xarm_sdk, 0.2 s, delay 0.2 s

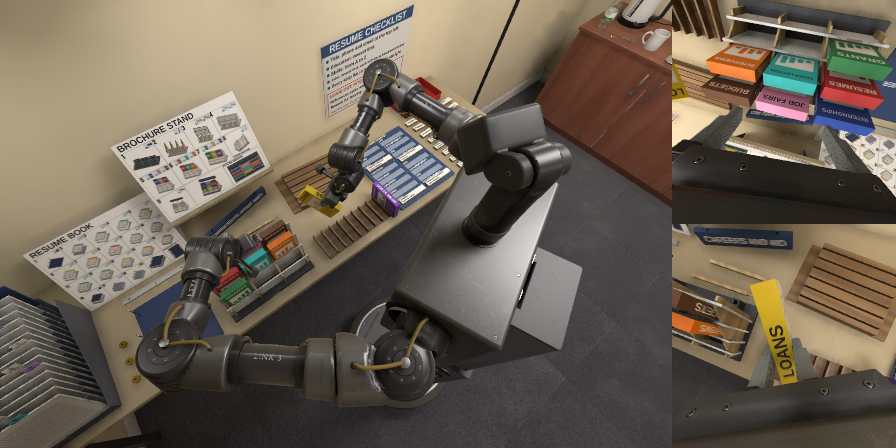R 514 -147 236, 47 7 -88, 19 -98 3, 24. L 615 173 290, 34 -31 -89, 44 89 -14, 110. Base. Camera 120 348 1184, 28 -40 -87, -85 -53 -3
right.set_servo_cartesian([513.8, -147.4, 235.8, 178.3, -28.2, 11.9])
right.set_gripper_position(183)
left.set_servo_cartesian([615.3, 172.9, 289.6, -171.2, 25.9, 157.3])
left.set_gripper_position(848)
base.move(0.0, 0.0, 0.0)

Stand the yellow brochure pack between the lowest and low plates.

right.set_servo_cartesian([555.5, -141.9, 286.0, 177.0, -47.3, 33.8])
right.set_gripper_position(0)
left.set_servo_cartesian([616.8, 100.5, 328.9, -165.3, 26.4, 155.1])
base.move(-0.1, 0.0, 0.0)
